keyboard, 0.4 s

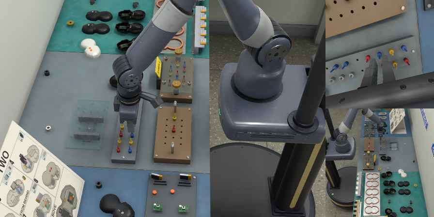R -90 1030 865, 0 100 -1, -7 -1 -100, 13. Base. Camera 1902, 0 74 67, 100 0 0

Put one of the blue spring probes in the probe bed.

> f2
